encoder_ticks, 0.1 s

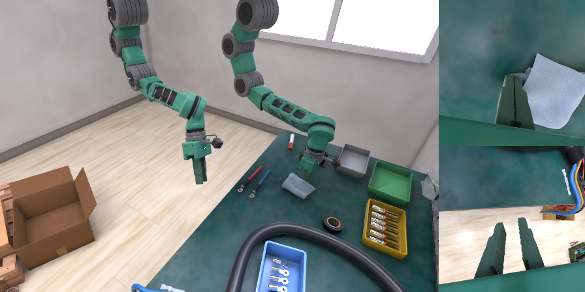R joints -38 -32 69 62 145 83 -56, 444 59 883, 48 14 -86, 84 -34 41, 22. L joints 37 -36 54 71 145 109 -22, 293 458 765, 0 0 -100, 77 -64 0, 0. Torso joints 338. Base. Camera 1031 106 1439, -82 1 -57, -1 100 3
1610,1683,2828,2749,3694,2994,1409,22,2472,1641,2665,2856,3699,3288,1796,0,338,0,0,2048

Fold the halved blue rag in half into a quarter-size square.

1610,1684,2829,2748,3693,2995,1409,22,2480,1683,2664,2813,3700,3283,1705,0,338,0,0,2048
